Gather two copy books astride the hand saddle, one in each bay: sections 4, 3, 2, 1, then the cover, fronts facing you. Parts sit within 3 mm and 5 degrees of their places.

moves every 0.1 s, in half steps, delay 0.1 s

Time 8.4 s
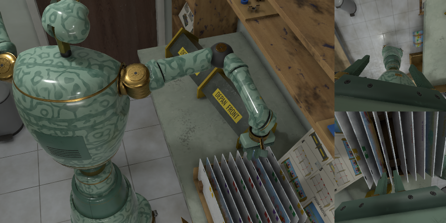C548 R574791454501600501403501474018e544724518 L393744590501600500599500484110e322695575

R512520470499500498500
R520532447
R525542432
R526550430499500498500
R525556437
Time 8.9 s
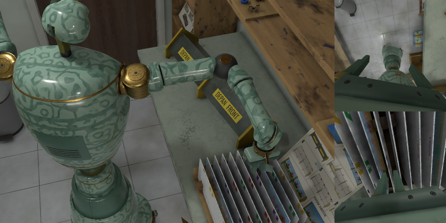C548 R579799442501600501403501474018e547728507 L393744590501600500599499484110e322695575

R517556455499500496500
R509554475
R505540490
R501520497
R500506500
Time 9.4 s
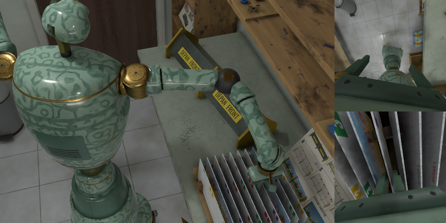C548 R582812433502600501403502474018e548733493 L393744590501600500599499484110e322695575

hold
hold
R500498500500500500482
hold
hold
R500500500
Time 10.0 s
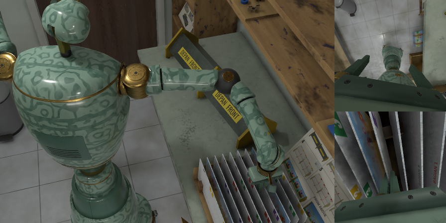C548 R582812433502600500403502474003e548733493 L393744590500600500599500484110e322695575

R500496500
R500474500
R500448500
R500420500
R499400498
R499390498
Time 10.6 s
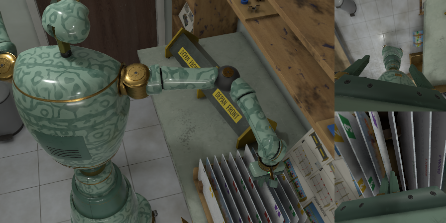C548 R582802433502600500403502474002e548732496 L393744590500600500599500484110e322695575

R497390499
R497390508
R498398522502500499500
R500420554503498497500
R500448582503496497500
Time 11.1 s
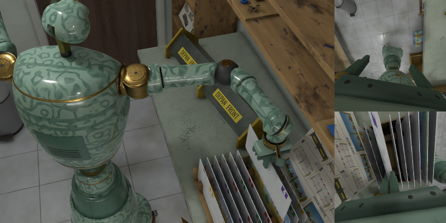C548 R582774436503600500404503474002e548728499 L393744589500600500599500484110e322695575

R500474603502494495500
R500492610502492495500
R501500611504492494500
R500500610505492496500
R499502612504492494500
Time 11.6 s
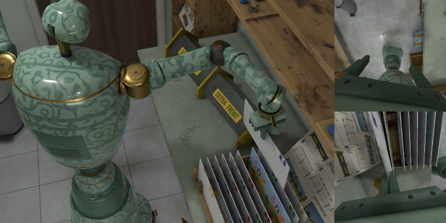C548 R582767461509600502406509468002e543724522 L393744590500600500599500484110e322695575

R501502611502492495500e457514583 Le500500500
R501500613502492495500e452518581
R501500611504494494500e452516570
R500502610504494494500
R500502610504492494500
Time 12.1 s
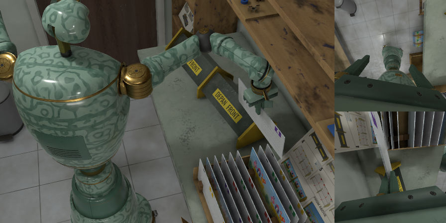C548 R582768491514599505409515462002e531727544 L393744590500600500599500484110e322695575

R502500609504492494500
R502500609504492494500
R502500609502492493500
R501500607502492493500
R500500588502494495500
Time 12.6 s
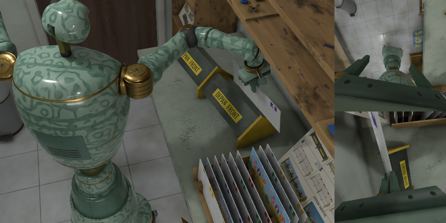C548 R582769521519598509412521457002e516734558 L393744590500600500599500484110e322695575

R500500566505496496500
R502498533
hold
R499498498 L499500498
hold
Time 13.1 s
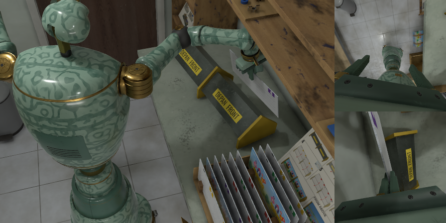C548 R582769536522597511414524454002e510738562 L393744590500600500599500484110e322695575

R499498503500500500509
R494500517
R486504536498500501500
R477506556
R474508566
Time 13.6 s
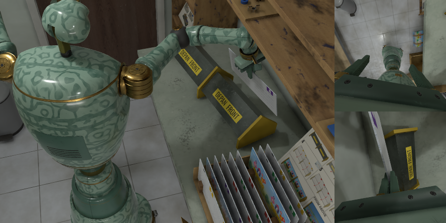C548 R580770539521597511414524454003e508739564 L393744590500600500599500484110e322695575

R478518554501500502500
R484530536
R489540515500500504500
R488542498497500508500
R484534491
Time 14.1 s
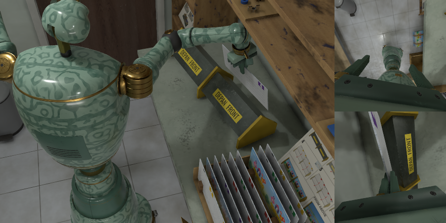C548 R575776551519598510414522454003e500747567 L393744590500600500599500484110e322695575

R478522487498500505500
R471508486
R468502485
R470504484499500503500
R473506485498500505500
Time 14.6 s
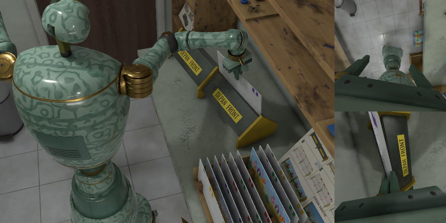C548 R569782548516598509413518454003e496749568 L393744590500600500599500484110e322695575

R480510488493500509509
R489512494491500514509
R504520500489498521509
R518526508488498524509
R526528511491500516509
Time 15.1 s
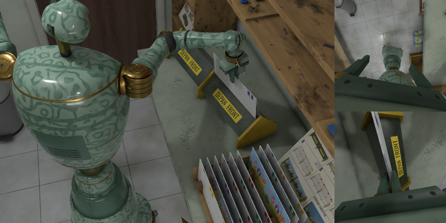C548 R566784547509599506412511454009e496748568 L392744590501600500599499484110e322695575

R526530511496500506509
R521538509499498503509
R516550507499498503509
R511560506499500503509
R509564505499498503509
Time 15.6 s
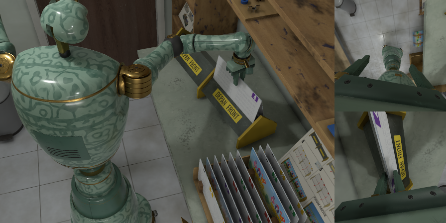C548 R571791549502600501411502454020e502751564 L392744589501600500599499484110e322695575

R506560504499498503509
R505550502501498502509
R505536502500498500509
R503522501500498500509
R503514501500498500509
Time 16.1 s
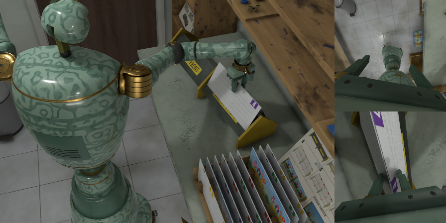C548 R572800549500600500411500454039e503758562 L392744590501600500599499484110e322695575

R501508502502498499509
R500504500502500499509
hold
R500502500500500500500
R502504499500500500540
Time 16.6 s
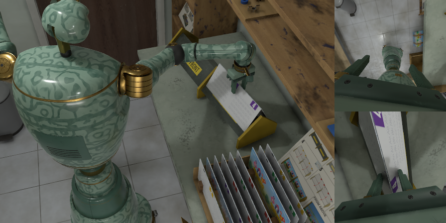C548 R572802550500600500411500453041e502759562 L393744590501600500599500484110e322695575

R502508499500500500540
R500506500500500500539
R499484498
R503456490
R514436471
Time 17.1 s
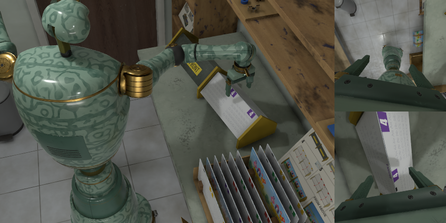C548 R572802550500600500412500453110e503759562 L393744590500600500599500484110e322695575

R526432447
R537448423
R540468416
R537480423
R527486444
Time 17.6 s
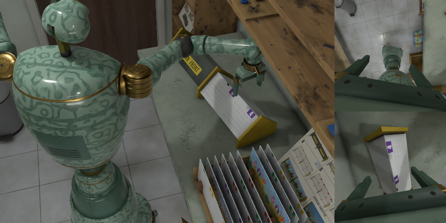C548 R580787535500600501412501453110e514746559 L393744590501600500599499484110e322695575

R514490471
hold
R499498498
hold
R498500494498500501460
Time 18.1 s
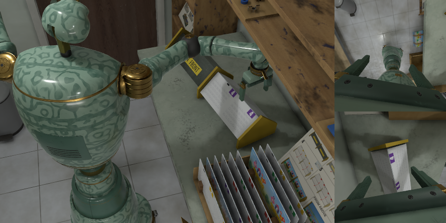C548 R584785528500600500412501453110e519744556 L393744590501600500599499484110e322695575

R489502478500502500460
R479504457503504501460
R467506431503506501460
R459506413501506502460
R455506408503506501477e519496484
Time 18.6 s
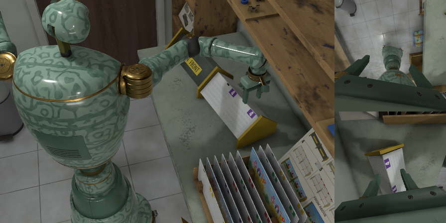C548 R580786519500600501410501456041e520743555 L393744590500600500599500484110e322695575

R454508404503508501500e527492476
R454508404503508503500e530488473
R453508402501508504500
R453508402501508502500
R455506406503508501500
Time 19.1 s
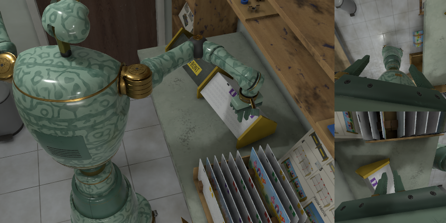C548 R568788493499600504408501462018e527740549 L393744590501600500599499484110e322695575

R454506404503508501500
R456508404503508501500
R456508404501508502500
R455508406501508504500
R455506406503508501500
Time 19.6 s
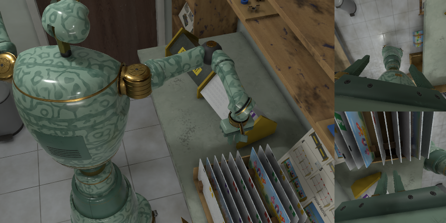C548 R557790468499600506405501469018e538736534 L393744590501600500599499484110e322695575

R458506409503506501500
R463506422501506502500
R473504442501504502500
R486500471500502500500
hold
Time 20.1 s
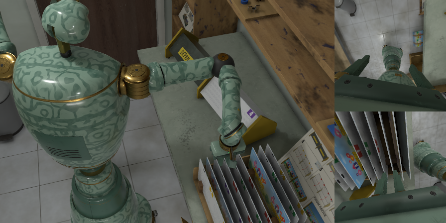C548 R547792446498600509403501474018e546734513 L393744589501600500599499484110e322695575

hold
R500500500
R500502496
R506512478
R511526457
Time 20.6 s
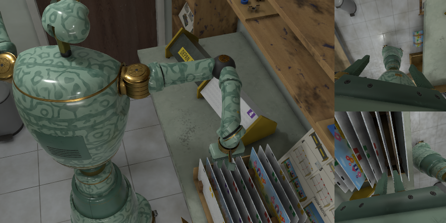C548 R547792445499600509403501475018e547734512 L393744590501600500599500484110e322695575

R515538438499500498500
R518544431
R519552433
R515558445499500496500
R510556466
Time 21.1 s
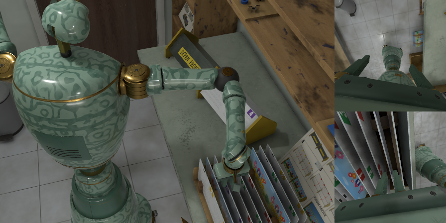C548 R551802430499600509403501475018e548736496 L393744589501600500599499484110e322695575

R505548485
R502530495
R499512498
hold
R500500500
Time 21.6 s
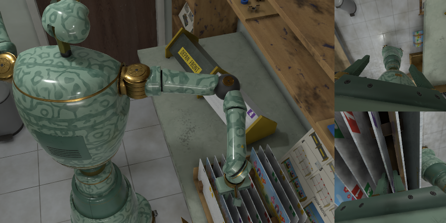C548 R552812425500600509403503475018e548736489 L393744590501600500599500484110e322695575

hold
R500500500500500500482
hold
hold
hold
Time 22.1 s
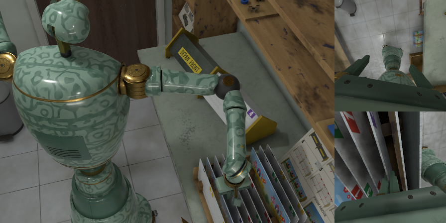C548 R552812425500600509403502475002e548736489 L393744590501600500599500484110e322695575

R500496500
R500474500
R500448500
R498420501
R497398499
R497388499
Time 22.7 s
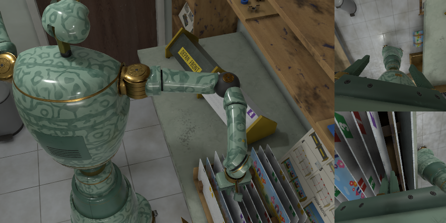C548 R552802425500600508403503475002e548736492 L393744590500600500599500484110e322695575

R498388501
R498390507
R498396522
R497420553502498499500
R497448585503498497500
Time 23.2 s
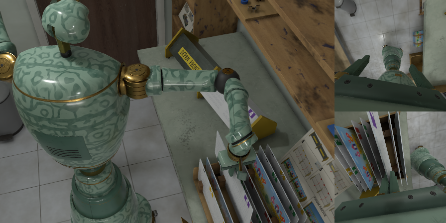C548 R552774428501600508403503474002e548733494 L393744589500600500599500484110e322695575

R497474602503496497500e492496589
R498490610e484494603
R497500613504496499500e476492608
R497500613503496497500e467494607
R497498613503496497500
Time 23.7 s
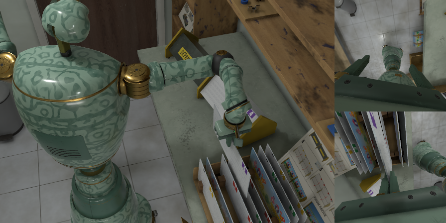C548 R551767453503600509404506472002e545731518 L393744590500600500599500484110e322695575

R496500611504496499500
R497502608504496499500e443492595
R498500610503496497500
R498500610503496497500e425502594
R496500611503496497500e420504585
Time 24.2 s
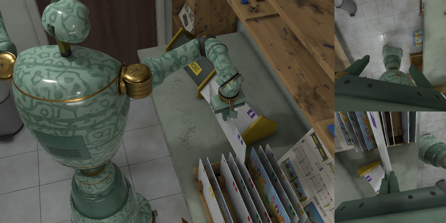C548 R550767483506599511406509469002e531732545 L393744590500600500599500484110e322694575

R498500610503496497500e414502577
R498498610503496497500e410504567
R498498610503496497500e409512559
R500500610503496497500e410514550
R500500610501494497500e411510541
